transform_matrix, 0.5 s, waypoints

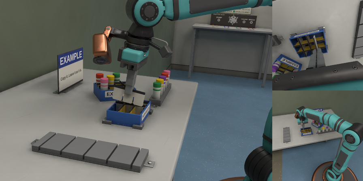R 562 161 96, 13 -3 -99, 19 98 0, 1. Camera 492 958 342, 6 -95 -29, -100 -8 6
matrix: -0.974 0.185 0.128 0.562 0.184 0.983 -0.025 0.161 -0.131 -0.001 -0.991 0.096; gripper: 0.001

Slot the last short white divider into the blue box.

matrix: -0.974 0.185 0.128 0.563 0.184 0.983 -0.025 0.162 -0.131 -0.001 -0.991 0.078; gripper: 0.000
